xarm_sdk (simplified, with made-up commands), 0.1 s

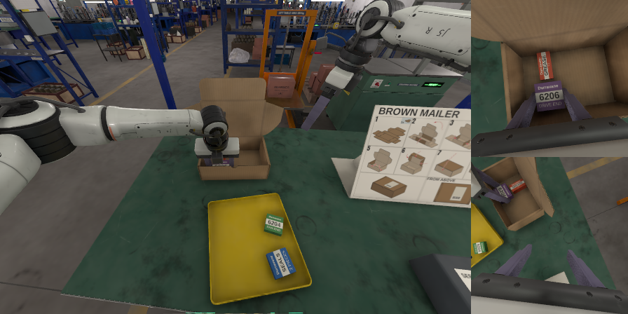R 610 -255 196, 12 15 -98, 80 -60 1, 92. L 542 56 22, 26 1 -97, 3 -100 0, 65. Base. Head 0 46. Camera 151 0 484, 70 0 -72, 0 -100 0
right.set_servo_cartesian([610.1, -255.1, 195.9, 179.7, -11.2, 52.9])
right.set_gripper_position(610)
left.set_servo_cartesian([542.3, 56.4, 22.4, -179.9, -15.1, 1.7])
left.set_gripper_position(433)
base.move(0.0, 0.0, 0.0)
head.move(0.1, 45.8)

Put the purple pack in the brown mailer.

right.set_servo_cartesian([609.8, -255.3, 195.7, 179.7, -11.2, 52.9])
left.set_servo_cartesian([541.3, 55.4, 19.4, -179.9, -15.1, 1.7])
left.set_gripper_position(513)
base.move(0.1, 0.0, 0.0)
head.move(0.0, 45.7)
